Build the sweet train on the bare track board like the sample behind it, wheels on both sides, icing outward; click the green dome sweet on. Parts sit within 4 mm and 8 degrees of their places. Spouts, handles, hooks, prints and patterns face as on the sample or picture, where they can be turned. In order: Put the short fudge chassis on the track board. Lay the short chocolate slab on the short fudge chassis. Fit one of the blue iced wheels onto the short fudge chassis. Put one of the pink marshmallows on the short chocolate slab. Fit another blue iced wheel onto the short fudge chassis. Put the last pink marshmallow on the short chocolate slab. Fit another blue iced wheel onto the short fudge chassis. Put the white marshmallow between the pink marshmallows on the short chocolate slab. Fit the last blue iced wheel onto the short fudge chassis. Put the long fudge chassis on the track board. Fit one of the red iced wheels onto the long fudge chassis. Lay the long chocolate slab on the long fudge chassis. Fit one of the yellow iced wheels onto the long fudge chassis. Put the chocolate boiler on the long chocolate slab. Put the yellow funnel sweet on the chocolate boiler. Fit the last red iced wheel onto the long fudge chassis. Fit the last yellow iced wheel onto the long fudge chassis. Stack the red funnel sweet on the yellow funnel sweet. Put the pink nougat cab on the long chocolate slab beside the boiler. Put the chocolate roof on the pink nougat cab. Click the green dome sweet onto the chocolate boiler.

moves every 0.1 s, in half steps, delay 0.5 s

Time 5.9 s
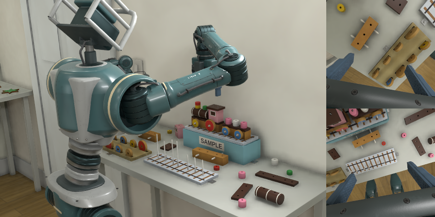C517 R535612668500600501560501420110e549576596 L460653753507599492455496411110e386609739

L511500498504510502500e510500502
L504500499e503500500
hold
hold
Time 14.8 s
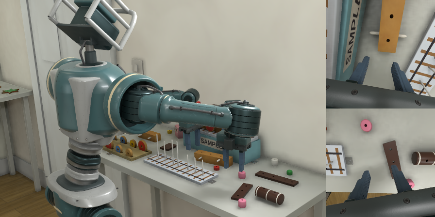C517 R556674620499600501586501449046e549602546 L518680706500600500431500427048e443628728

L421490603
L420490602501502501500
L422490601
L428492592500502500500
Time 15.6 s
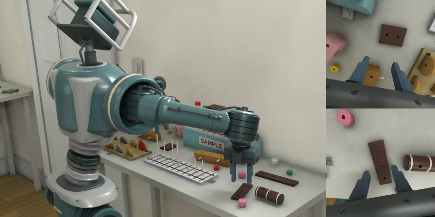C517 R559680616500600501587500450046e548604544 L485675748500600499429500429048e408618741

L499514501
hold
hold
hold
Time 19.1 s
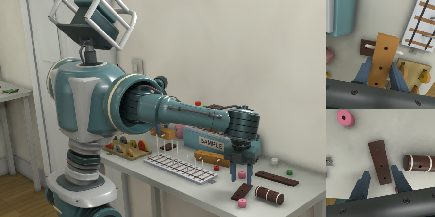C517 R559680616500600501587500450046e548603545 L493668719500600500428500430036e422622738

L551464384e598454452
L552466386e594458442
L551470387e589470431
L546486397e573484432
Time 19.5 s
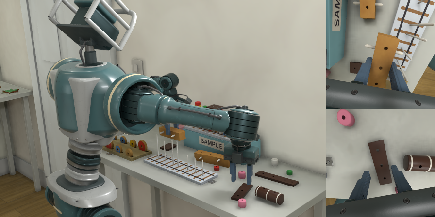C517 R559680616500600500587500450046e548603545 L503661695500600499427499431036e442619732

L538508412e556498437
L525538444e530518456
L512556475499502499500
L503556494
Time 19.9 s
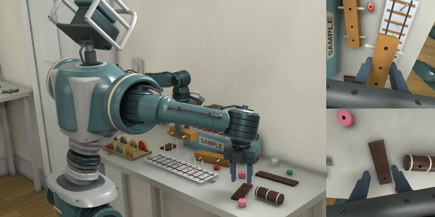C517 R559680616500600501587500450046e548603545 L514654671500600500427499432036e462610720

L500538500
L500518500
L500506500
hold
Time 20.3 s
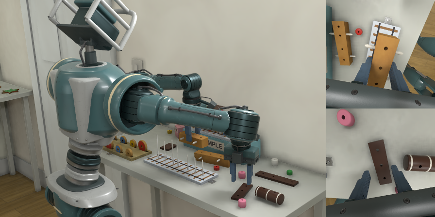C517 R559680616500600501587500450046e548603545 L521657656499600499427499432036e470613711

hold
R503510500
R504518499
R503516500
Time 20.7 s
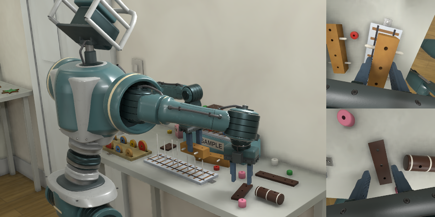C517 R559680616500600501587500450046e548603545 L521664655500600499426499432036e469615710

R500506500503500500500
hold
hold
R500520500 L499504499
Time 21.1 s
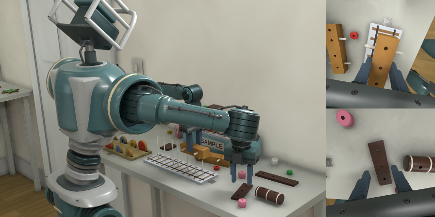C517 R560682616500600500587500450046e548604545 L521664655500600499426499432036e469615710

R501538501500500500497 L497512497
R500538500 L497518497
R501524499500500500497 L499522499
R500512500 L500532500
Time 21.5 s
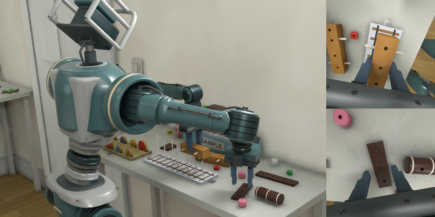C517 R560683616500600502587501450046e548604544 L521664655500600499426499432036e469615710

R500504500500500500497 L500540500
L500546500
R500500500499500499497 L500546500
L499546499
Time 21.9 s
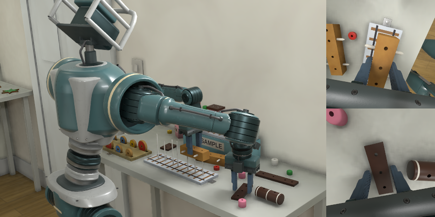C517 R560689616500600502587501450040e548606546 L521668655500600499426499432036e469617710

R500500500500500500497 L500540500
R500500500 L500530500
L500516500
hold
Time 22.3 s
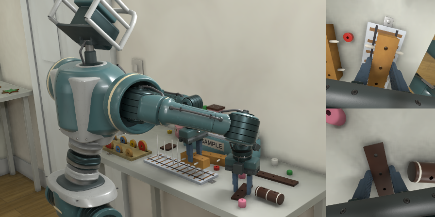C517 R560690616500600501587500450035e548607546 L521677655500600499426499432036e467622709

hold
L500500500
hold
R500498500 L500500500500500500511
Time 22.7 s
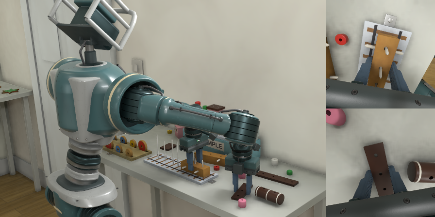C517 R560690616500600501587500450035e548607546 L521683655500600499426499432036e467625708

R500488500
R499474501
R494452505
R487434515500504500500 L500498500
R474430530500520500500 L500488500
R459438544500536500500 L497476503
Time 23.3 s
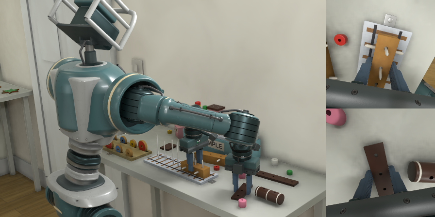C517 R560689616500600501587500450035e548606546 L521683655500600499426499432045e467625708

R456458547499552501500 L488464514
R460474543499564501500e514496539 L476460530500500500503
R462486538499570501500e511496539 L454468554e461478561
R463490537500570500500 L434480576e437484576
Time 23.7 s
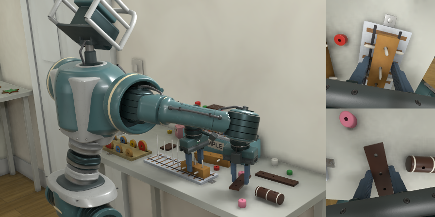C517 R557677619500600502584501445035e549603546 L521683655500600499426499432047e467624708

R462492538500568500500 L422488589
R463490540500568500500 L418494593
R463490540500570500500 L416496595
R465492538501570501500 L416498595
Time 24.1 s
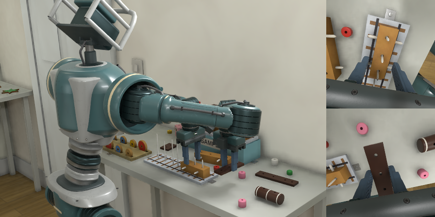C517 R548670628500600501554501416035e551602554 L516675661500600499426500432050e463621715

R463492537501568501500 L416496595
R462492538500568500500 L418496593500496500500
R463490540500570500500 L424496585499482499500
R463492540500570500500 L432498574496466498500
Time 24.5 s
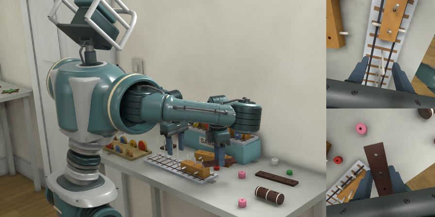C517 R540668636500600501508501400035e553603562 L499673680501600499426500432050e443619732

R462492541501566501500e500500552 L447498560494454497500
R458494542501558501500e497502558 L457498551495446494500
R459496544500538500500 L463498548496444493500
R463500540500518500500 L463498548497444491500
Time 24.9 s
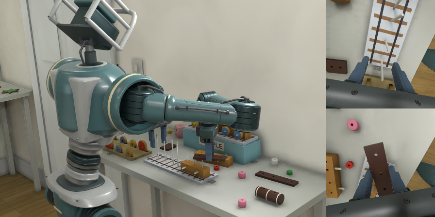C517 R533667644500600501460501409035e554605572 L482673699502600499430500429050e418615741

R477508525 L462498547497444491500
R490514510 L462498547497444491500
R499512501 L462498547499444490500
L462498550499442490500
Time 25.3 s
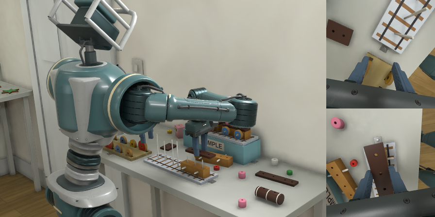C517 R524666653500600501427501431035e553606583 L472672711507600496460499408050e399611742

L462498550500442492500
L462498550503444492500
R501500499 L462498550503444492500
L459498552503444492500
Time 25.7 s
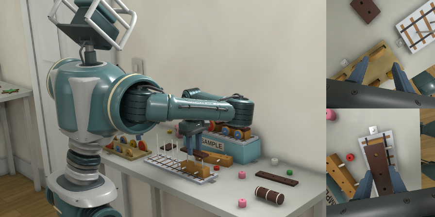C517 R521668656500600501426500433035e552608587 L464672721514599499499499400050e384607739

L456498555504448493500
L454500556504454493500
L457504551503470497500
L462508544501486499500
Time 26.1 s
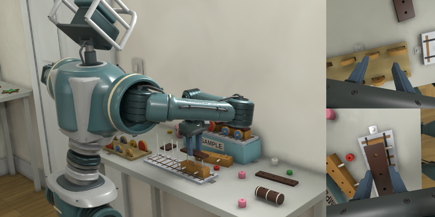C517 R521668656500600501426501433035e553608587 L456671731519598507540499408050e372601735

L478514526
L490518510
L500514500
hold
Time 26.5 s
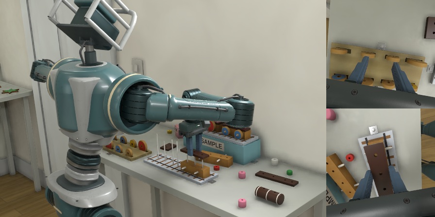C517 R521668656500600501426501433035e553608587 L447671742520597516567499425050e364595730

hold
hold
R500504500 L500512500
R500510500501500501500 L497526500
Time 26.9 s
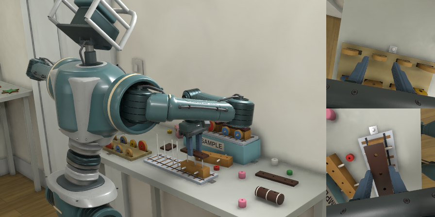C517 R521668656500600501426501433035e553608587 L444674746520597516568498426050e363594729

R500518500 L497540500
R500524500 L500546500500500500497
R499536499 L501540499
R499544499 L500528500500500500497
R500536500 L500514500500500500497
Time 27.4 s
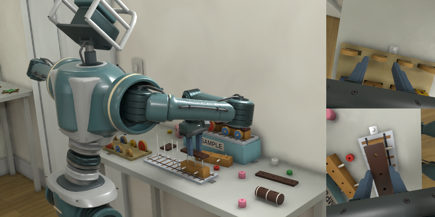C517 R521669656500600501426501433035e552609587 L444677746520597517568499426050e363595730

R500522500 L499504499500500500497
R500508500 L500500500500500500497
L500500500500500500497
L500500500500500500497
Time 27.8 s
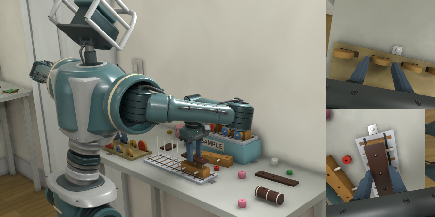C517 R521676656499600501426500433035e552612587 L444685746520597517568499426046e366597731

L500500500500500500497
hold
hold
R500500500500500500511 L500488500
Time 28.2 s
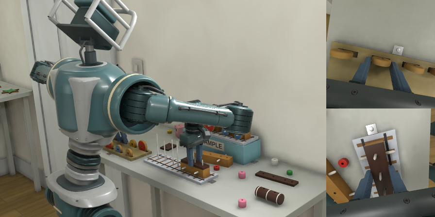C517 R521678656499600502426501433035e551613587 L444686746520597516568499426040e366598732

L501472499
L506448492
R500496500 L516432477
R500486500 L534436449
R503474500 L552452418
